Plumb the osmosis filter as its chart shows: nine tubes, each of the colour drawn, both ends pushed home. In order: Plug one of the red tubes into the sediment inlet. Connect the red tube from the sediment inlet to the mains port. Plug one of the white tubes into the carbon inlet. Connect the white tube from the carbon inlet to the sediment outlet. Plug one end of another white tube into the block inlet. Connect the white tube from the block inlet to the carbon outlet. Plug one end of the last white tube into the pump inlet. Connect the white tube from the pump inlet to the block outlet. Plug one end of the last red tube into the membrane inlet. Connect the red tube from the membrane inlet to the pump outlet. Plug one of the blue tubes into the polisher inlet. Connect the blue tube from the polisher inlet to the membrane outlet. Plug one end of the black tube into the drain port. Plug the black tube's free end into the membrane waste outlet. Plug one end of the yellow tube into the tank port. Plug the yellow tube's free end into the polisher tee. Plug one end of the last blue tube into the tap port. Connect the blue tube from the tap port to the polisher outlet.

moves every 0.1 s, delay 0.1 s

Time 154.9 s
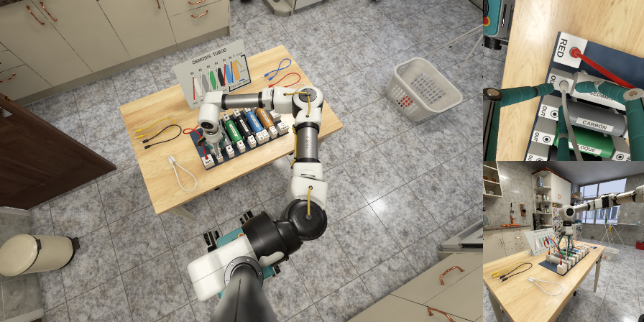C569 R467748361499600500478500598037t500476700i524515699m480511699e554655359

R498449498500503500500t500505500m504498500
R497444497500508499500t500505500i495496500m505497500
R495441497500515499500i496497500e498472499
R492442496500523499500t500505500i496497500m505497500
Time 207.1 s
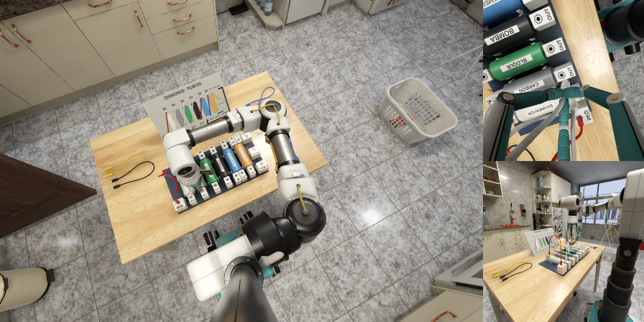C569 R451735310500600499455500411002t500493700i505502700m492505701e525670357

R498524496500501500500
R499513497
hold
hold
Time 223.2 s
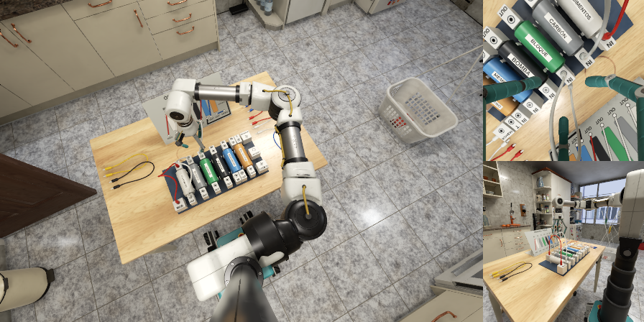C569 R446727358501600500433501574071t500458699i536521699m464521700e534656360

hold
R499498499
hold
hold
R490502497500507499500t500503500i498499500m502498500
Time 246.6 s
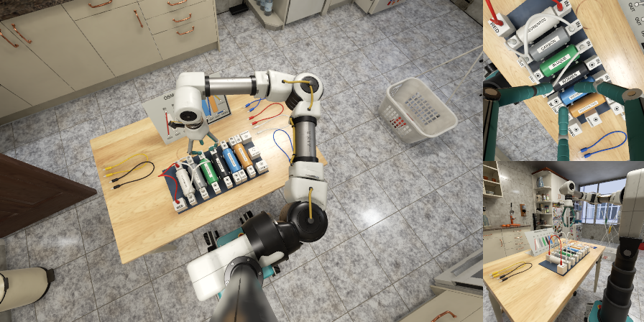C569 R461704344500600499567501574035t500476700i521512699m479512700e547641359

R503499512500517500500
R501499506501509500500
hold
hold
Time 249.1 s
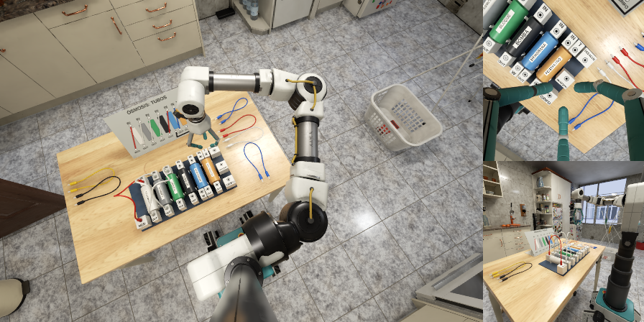C569 R460704347499600500577501563035t500476700i521512699m479512700e545641357

B500490500
hold
hold
hold
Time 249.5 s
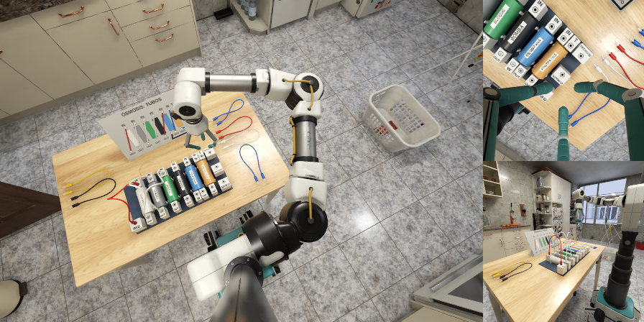C569 R459704346500600500577500563035t500476700i521512699m479512700e544640358

R503499501500501500500
hold
hold
hold
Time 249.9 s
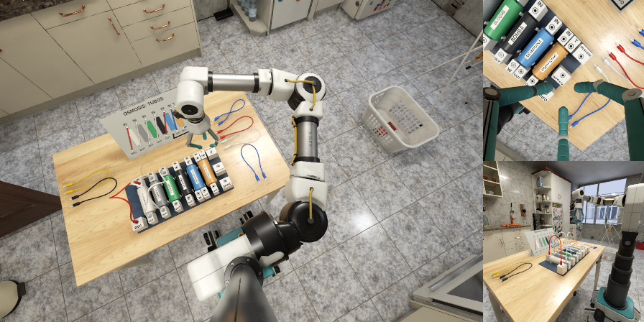C569 R462704348500600500578500563035t500476700i521512699m479512700e549641359

R500499498
hold
hold
R502499505500508500500
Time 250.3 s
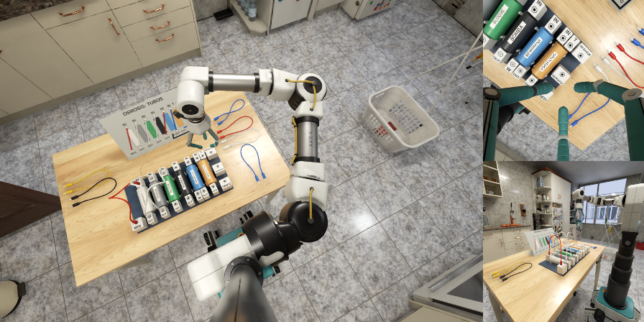C569 R461704347500600500578500563035t500476700i521512699m479512700e549641359

R504499512500516500500
R507500520500525500500
R509501524500531500500
R509502527500536499500
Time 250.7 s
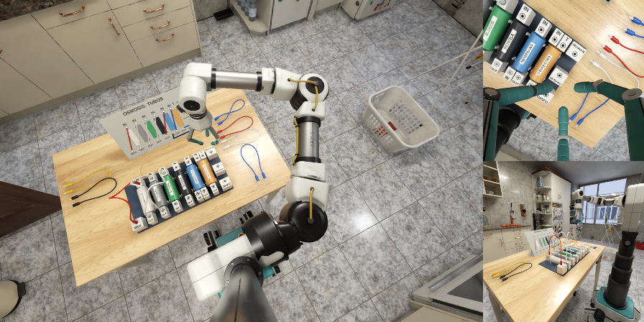C569 R463704352500600500588500547035t500476700i521512699m479512700e550641359

R509502529500539499500
R509504529500540500500
R510507529501540500500
R510512528501540500500
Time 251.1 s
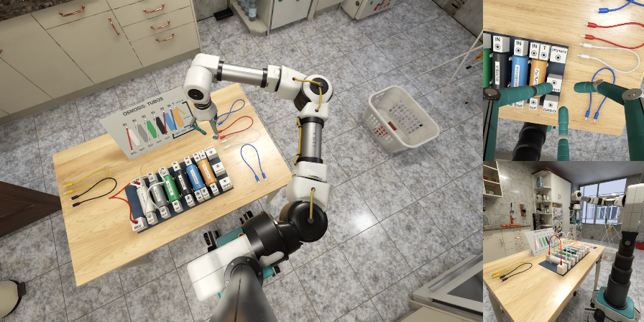C569 R466705362500600499600500504035t500476700i521512699m479512700e554642358

R509516528501540500500e510505499
R509523527500541500500e509507499
R508530526500540500500
R508541524500540500500
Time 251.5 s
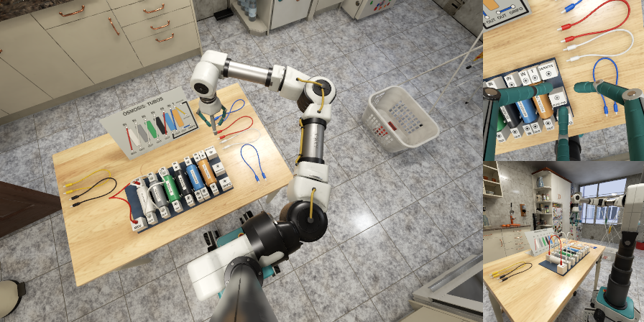C569 R470711372500600499591500458035t500476700i521512699m479512700e557643358

R507551523501538499500
R507561520501536499500
R506568517501532500500
R504573512501526500500
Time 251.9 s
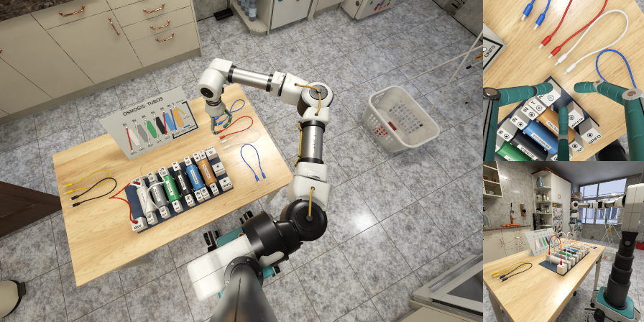C569 R472729380500600499564499423035t500476700i521512699m479512700e558650358

R503575509501520500500
R502570505501513500500
R501561503501508500500
R501546501
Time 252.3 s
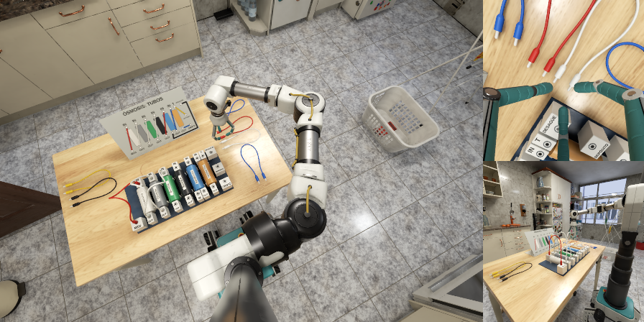C569 R473754383501600499545499411035t500476700i521512699m479512700e557662358

R500532500
R500517499
hold
hold
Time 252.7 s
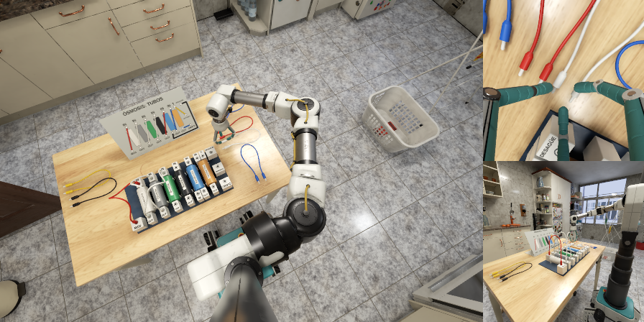C569 R474765383501600500543500410035t500476700i521512699m479512700e555668357

hold
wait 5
R500506500t500502499i498499499m503499499e499501500
R501515501500501501500t500507498i491495498m509495497
R501523502t500501500i498499500m502499500
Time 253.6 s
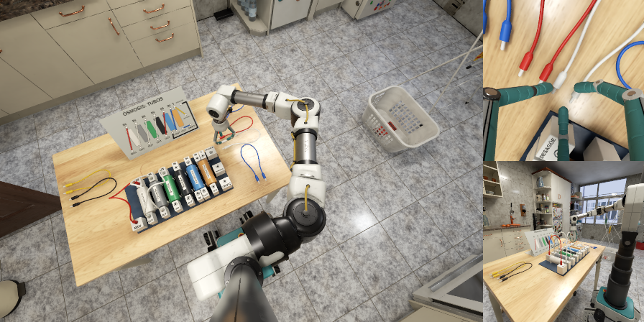C569 R474765384500600500544500410035t500476699i521512699m479512700e555668357

R501526502t500506499i492496498m508495498
R501524501t500498501i503502501m496502501
R500520500t500499501m497502501
R500513499
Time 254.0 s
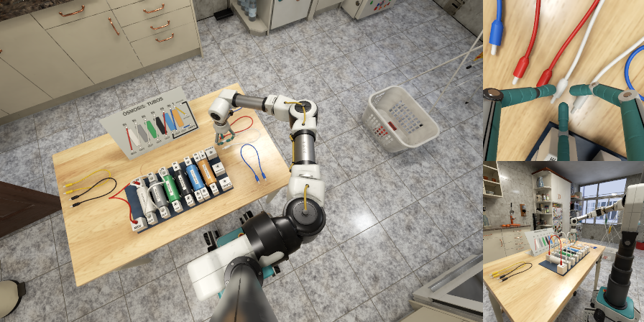C569 R474774385500600500543500410021t500481698i514508698m486508698e554672357

R500509499i502501501m498501501
hold
hold
hold
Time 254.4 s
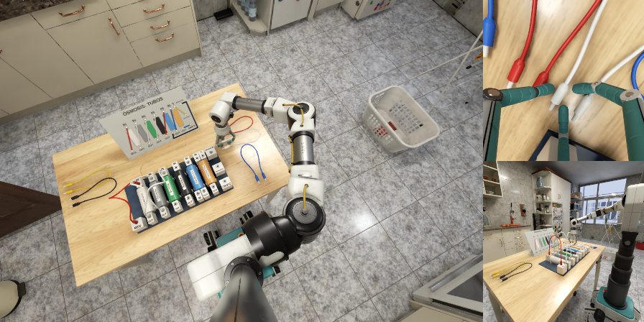C569 R474778385500600500543500410030t500479700i518511699m481511699e553674356

Rt500505500i496497500m504498500
hold
Rt500505500
Rt500505500i496498500m504497500
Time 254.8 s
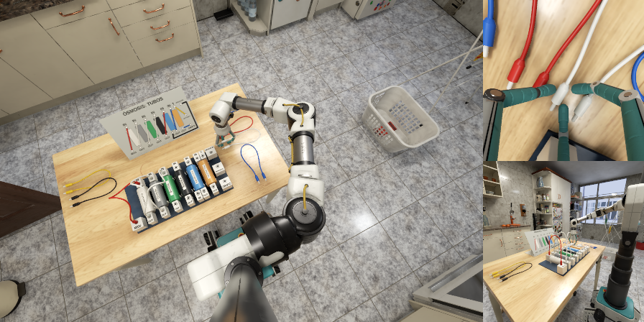C569 R474778385500600500543500410024t500482700i516509699m484510699e553674356

Rt500505500i496498500m504497500
Rt500500499i499500500m500499500
Rt500507497i493495497m507495497
Rt500513495i486491494m515491494
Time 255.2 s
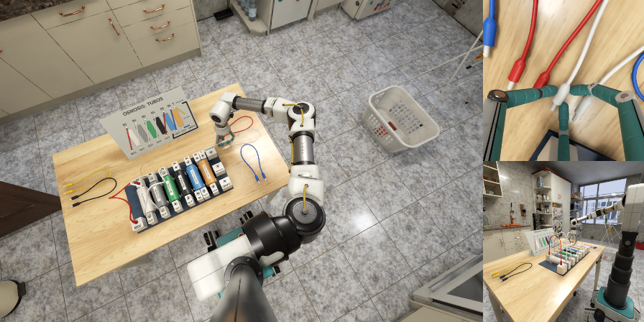C569 R474778385499600500543500410020t500484700i514509700m485509700e553674356

Rt500518494i480488492m520488492
Rt500518494i483487492m514490494
Ri491487495m507489496
Ri489489494m511489494
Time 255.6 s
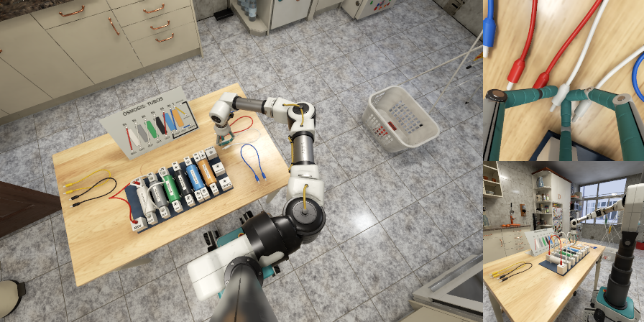C569 R474778385500600500543500410008t500485699i504507697m495507697e553674356

hold
hold
hold
hold
R500491499
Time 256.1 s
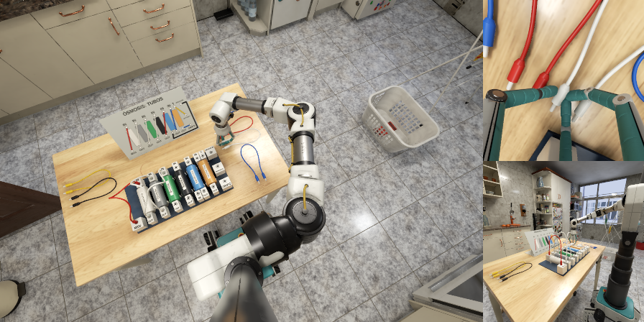C569 R474778385500600500543500410008t500485699i504507697m495507696e553674356

R499482499
R499471499
R498464499
R498456499
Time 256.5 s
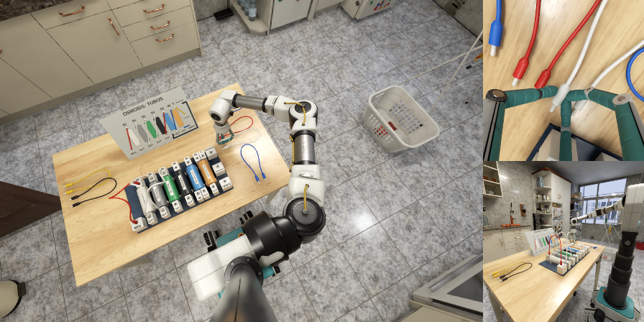C569 R474772385499600500543500410008t500485699i504507697m495507696e554672357

R498448500500499500500
R498440500500498500500
R497432500
R494426500500496500500e503468502
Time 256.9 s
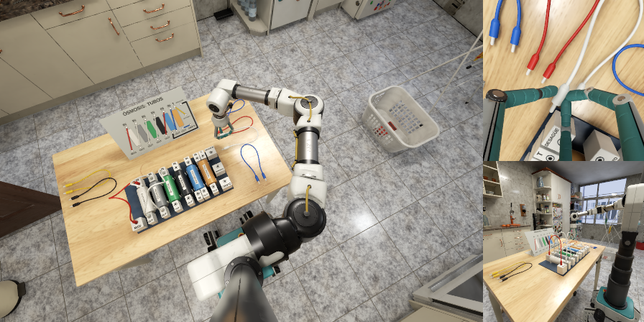C569 R474755385499600500544501410008t500485699i504507697m496507696e557665357

R493422501500495500500e500465502
R491419501500493500500e495463502
R490419501499492499500
R487419502500490499500
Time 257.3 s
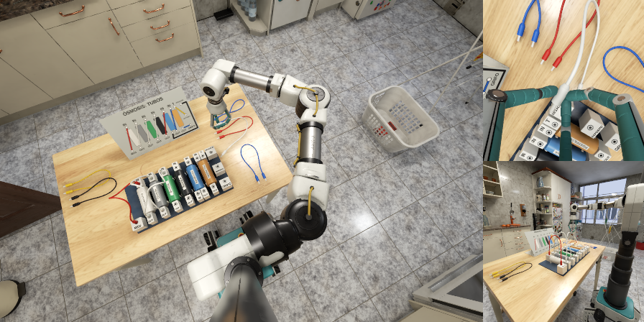C569 R471729386498600500549501413008t500485699i504507697m495507696e557653358

R483420503500487499500
R479422503500484500500
R474425503500481500500
R469431503500477500500
